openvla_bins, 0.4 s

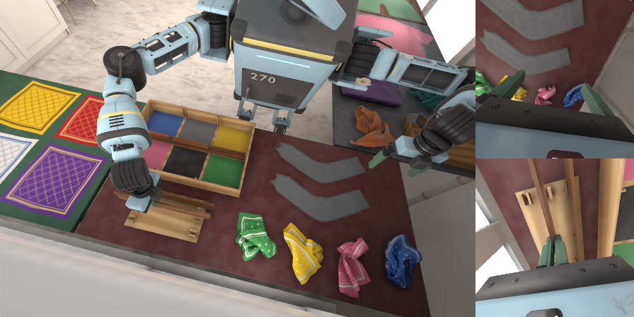R -274 142 693, -9 51 86, 20 -83 51, 4. L 471 29 651, -8 50 86, 98 22 -4, 110. Base. Camera 793, 9 -51 -86

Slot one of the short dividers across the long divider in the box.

130 99 112 130 115 104 1 128 128 128 128 128 128 255 128 128 128
